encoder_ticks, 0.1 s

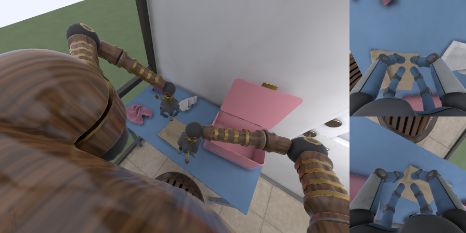R joints 11 64 -111 120 55 -84 46, 343 124 891, 1 5 -100, 36 93 5, 34, tips 0 -28 179, 25 0 179, 0 25 179, -25 0 179. L joints 64 93 -132 121 68 -53 -71, 486 361 883, 0 0 -100, 70 71 0, 27, tips 0 23 179, 23 0 179, 0 -23 179, -23 0 179. Torso joints 459. Base. Head 35 58. Camera 93 43 1684, 43 30 -85, 57 -82 0
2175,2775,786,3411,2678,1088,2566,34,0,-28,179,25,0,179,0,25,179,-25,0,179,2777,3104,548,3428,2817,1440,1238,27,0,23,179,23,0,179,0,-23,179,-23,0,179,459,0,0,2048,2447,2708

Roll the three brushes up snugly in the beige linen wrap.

2139,2758,819,3367,2690,1064,2618,20,0,-22,175,12,0,173,0,12,173,-11,0,173,2768,3099,550,3411,2824,1441,1231,28,0,24,179,24,0,179,0,-24,179,-24,0,179,459,0,0,2048,2446,2708
